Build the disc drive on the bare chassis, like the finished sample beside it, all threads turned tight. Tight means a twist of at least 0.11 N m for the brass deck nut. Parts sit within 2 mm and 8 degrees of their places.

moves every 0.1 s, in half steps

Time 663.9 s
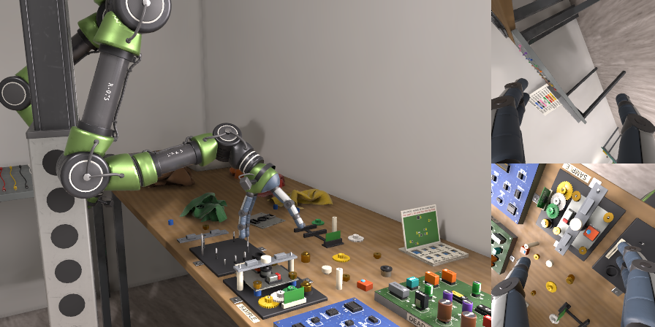C513 R511604524517595474412526539126t500425646i512574647m488574647e408564507 L351629650442549565478567430126t500575645i512426647m488426647e327529622

R506486536533516517500
R505484535528514517500
R506484532526510516500
R505484528522508513500
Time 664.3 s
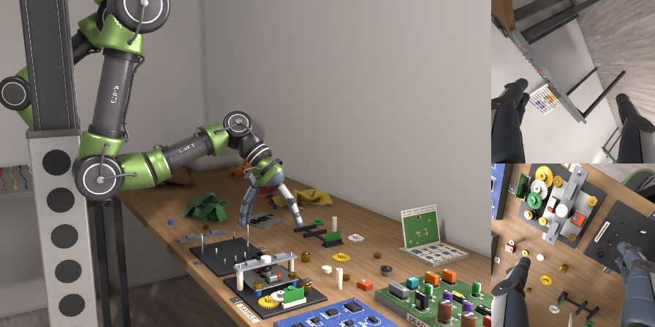C513 R511602530506599489413511549126t500425646i512574647m488574647e414567512 L351629650442549565478567430126t500575645i512426647m488426647e327529622

R503484525519504510500
R504486520516502509500
R502488516512502508500
R503492512509502505500
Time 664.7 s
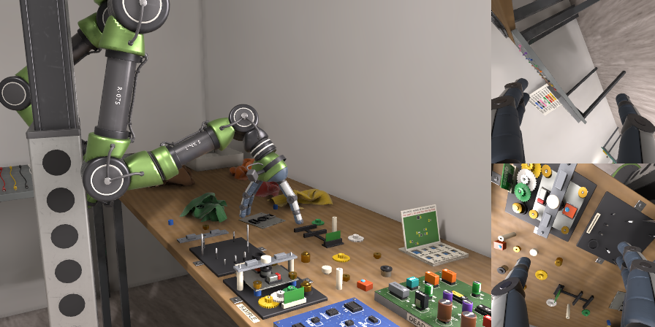C513 R511600534501600498414502551126t500425646i512574647m488574647e418568515 L351629650442549565478567430126t500575645i512426647m488426647e327529622

R501494508506502504500
hold
R501498502
hold
hold
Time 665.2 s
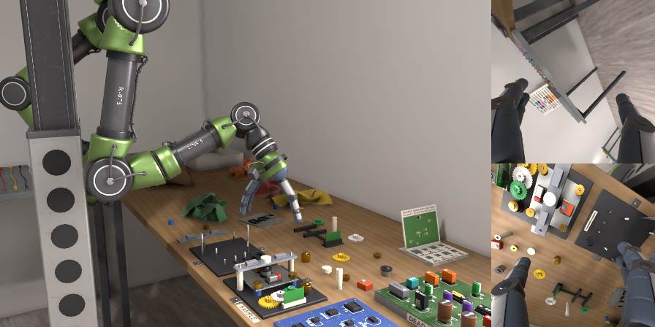C513 R512599535500600500414500552126t500425646i512574647m488574647e419569515 L351629650442549565478567430126t500575645i512426647m488426647e327529622

hold
L506500498498500501500
L532504489491498495500
L586508473479496485500
L655508447463496472500
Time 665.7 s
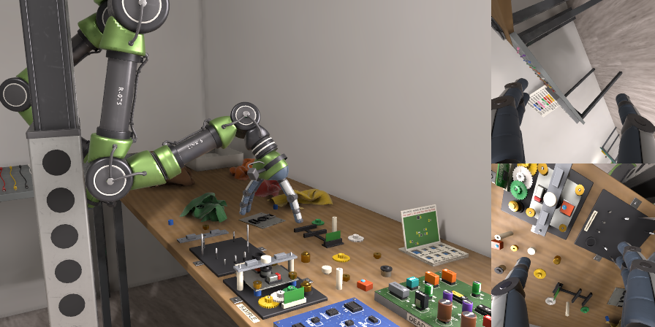C513 R511599535500600500414500552126t500425646i512574647m488574647e420569515 L356630649443554562480565426126t500575645i512426647m488426647e328531623

L722496421445500459500
L771470397430508448500
L792434385422520438500
L780402381422528434500
